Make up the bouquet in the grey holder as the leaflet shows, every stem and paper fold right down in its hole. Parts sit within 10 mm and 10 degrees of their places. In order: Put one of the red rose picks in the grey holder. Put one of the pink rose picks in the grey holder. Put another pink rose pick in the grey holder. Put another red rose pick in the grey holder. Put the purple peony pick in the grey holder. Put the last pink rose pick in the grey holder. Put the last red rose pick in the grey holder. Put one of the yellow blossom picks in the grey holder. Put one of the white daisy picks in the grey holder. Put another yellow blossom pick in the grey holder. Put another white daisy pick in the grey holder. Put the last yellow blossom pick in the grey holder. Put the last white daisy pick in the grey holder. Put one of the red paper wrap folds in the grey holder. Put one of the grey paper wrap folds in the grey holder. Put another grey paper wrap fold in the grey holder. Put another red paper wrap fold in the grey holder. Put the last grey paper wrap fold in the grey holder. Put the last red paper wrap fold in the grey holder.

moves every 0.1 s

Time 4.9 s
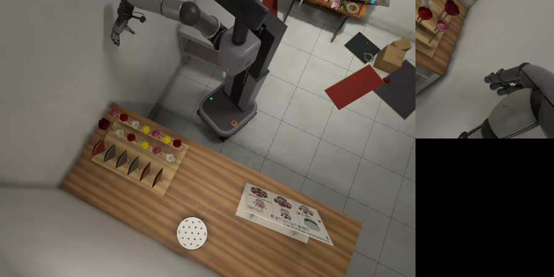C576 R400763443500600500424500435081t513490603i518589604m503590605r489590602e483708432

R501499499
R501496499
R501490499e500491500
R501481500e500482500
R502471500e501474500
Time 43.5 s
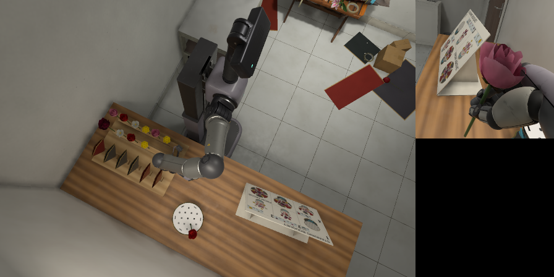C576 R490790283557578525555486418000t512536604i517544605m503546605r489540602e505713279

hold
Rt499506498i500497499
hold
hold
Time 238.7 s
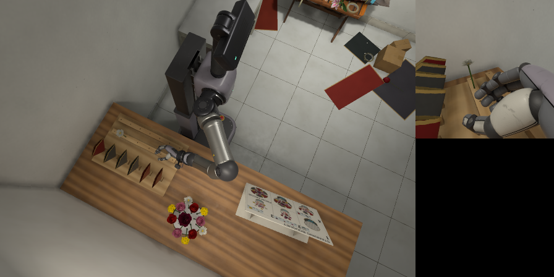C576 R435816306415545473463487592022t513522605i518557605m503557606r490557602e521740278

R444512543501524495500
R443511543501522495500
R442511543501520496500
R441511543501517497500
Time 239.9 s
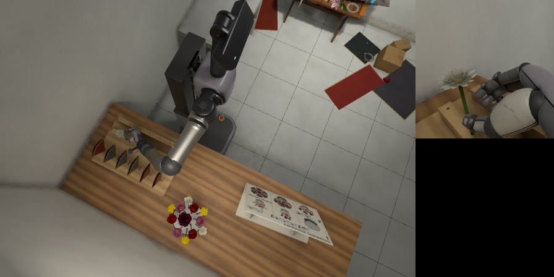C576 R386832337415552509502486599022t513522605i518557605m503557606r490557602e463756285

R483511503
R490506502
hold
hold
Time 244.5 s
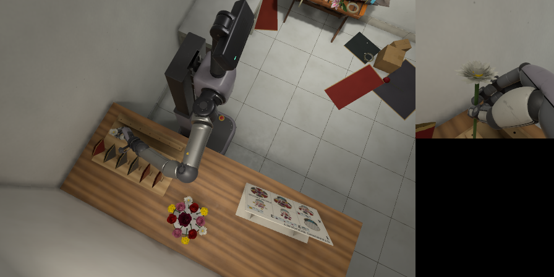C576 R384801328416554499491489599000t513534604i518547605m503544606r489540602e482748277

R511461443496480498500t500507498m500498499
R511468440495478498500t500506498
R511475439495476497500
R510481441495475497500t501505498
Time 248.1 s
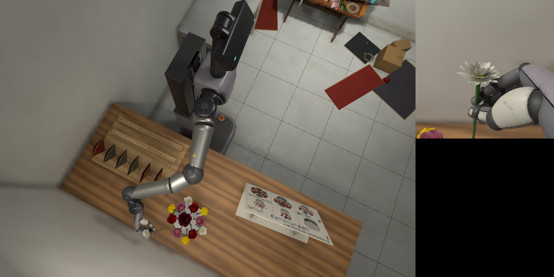C576 R442788214581540458447521418000t513534604i518547605m503544606r489540602e487750276

R529533498499486499500t502507498i499495498
R522530504499489499500
R516524505
R512518505
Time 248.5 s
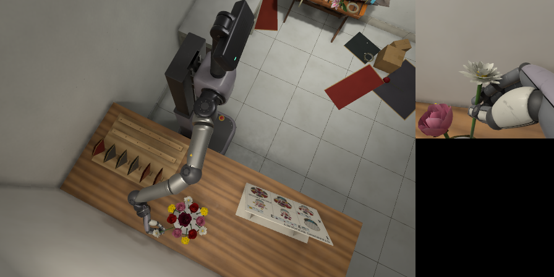C576 R450798214587538468459521411000t513535604i517547605m503544605r489540602e485751276

R508511503t501506498
Rt501504499i500496499
Rm500499500
hold
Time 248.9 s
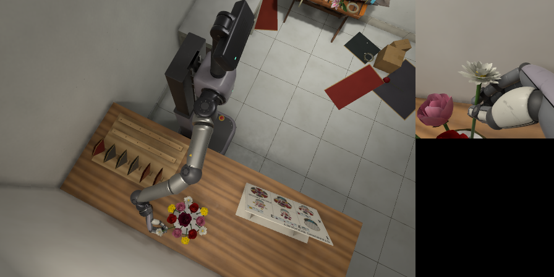C576 R452801215587538469459521411000t513534604i517547605m503544606r489540602e485751276

Rt501505498
hold
Rt500504499i500497499r500499500
hold
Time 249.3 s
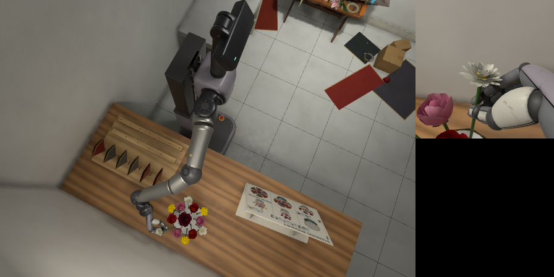C576 R452801215587538469459521411000t513534604i517547605m503544606r489540602e485751276

R500499502
Rt501505498m500498499
Rt501506498i500496499
hold
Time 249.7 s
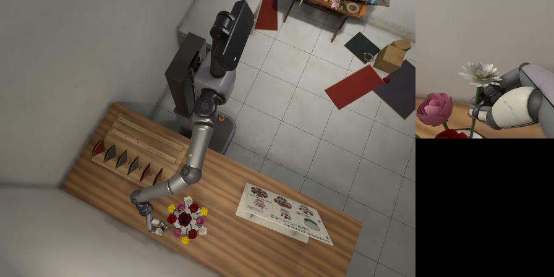C576 R452801215587538469459521411000t513535604i518547605m503544606r489539602e485751276

hold
R496504505
R493509509
R497516510
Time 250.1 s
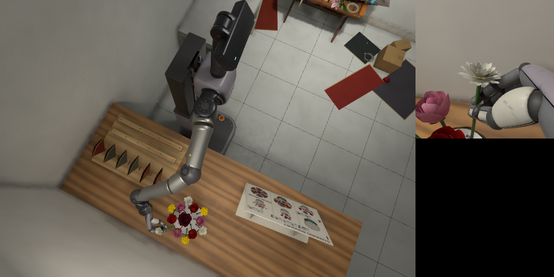C576 R451803216587538469459521411000t513535604i518546605m503544606r489539602e483752276

R505520507
R510519505
R511516503
R509512502
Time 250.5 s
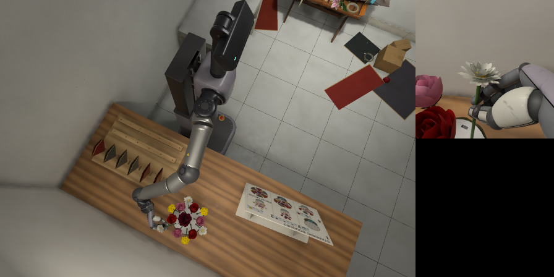C576 R452809218587538469459521411000t513535604i518546605m503544606r489539602e482752277

R507509502
R506508502
R507508502
R510510501
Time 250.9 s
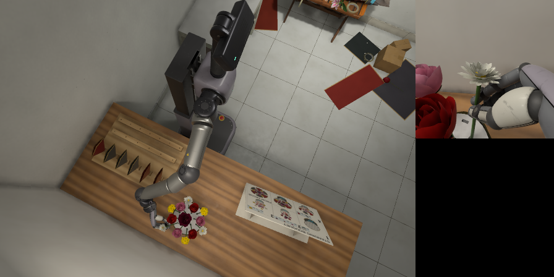C576 R454812218587538469459521411000t513535604i518546605m503544606r489539602e482753277

R513512500
R515513500
R514513500
R512511500
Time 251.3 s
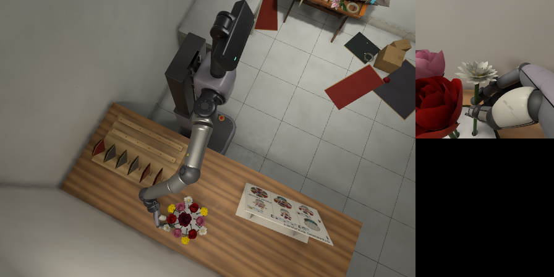C576 R458816218587538469459521411000t513535604i518547606m503543606r489539602e483753276

R509508500e502503500
Re503503500
hold
R502500501
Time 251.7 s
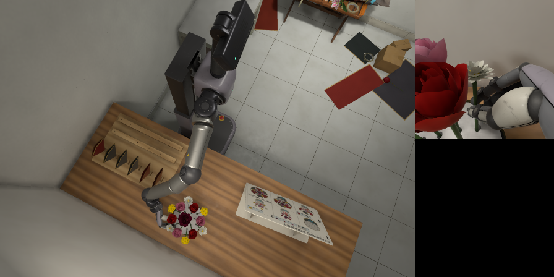C576 R460818218587538469459521411000t513535604i518547606m503543606r489539602e484754276

hold
hold
hold
R500499501t501503499i500498499m500499500
Rt500499500i500499500m500499500
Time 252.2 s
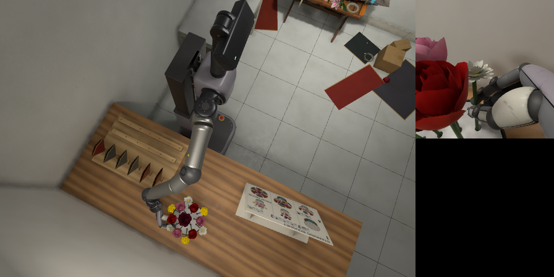C576 R460818218587538469459521411000t513534604i518547606m503543606r489539602e484754276

R499498502t500498500i500502500m500502500r500502500
R498498502t500497500i500503500m500503500r500503500
R496497503t500497500i500504500m500505500r500505500
R492495504t500492500i500508500m500510500r500512500
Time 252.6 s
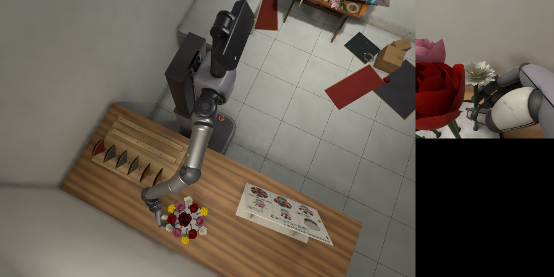C576 R459818218587538469459521411005t513531605i518550606m503547606r489543602e484754276

R486492506t500486500i500514500m500514500r499522501
R480490508t500487500i500510500m500514500r500518500
R474488511
R469486512
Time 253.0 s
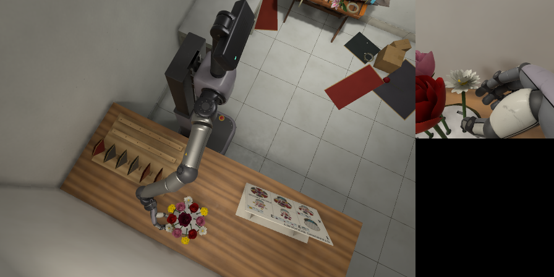C576 R452815220587538469459521411031t513518605i518561606m503561606r489562602e480754277

R471482512
R477478509
R487477506i499500500
R494478504
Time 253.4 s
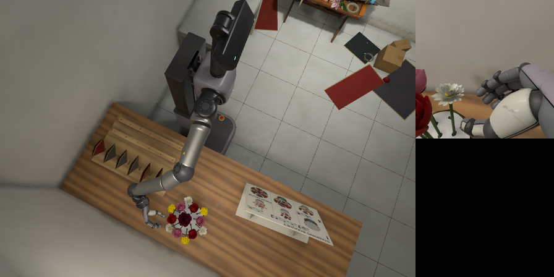C576 R445809223587538469459521411032t513517605i518561606m503562606r489562602e477754278

R499483502
hold
hold
hold
